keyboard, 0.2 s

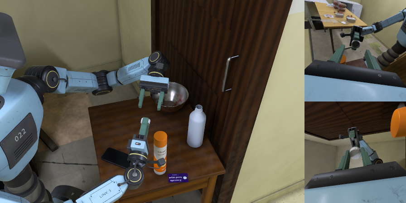R -30 840 805, 20 -31 93, 7 95 30, 32. L -15 813 874, -18 32 -93, -98 -1 19, 62. Camera 1818, 0 67 74, 100 1 0

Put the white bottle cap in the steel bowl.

R> x32 L> a2 f4 s7
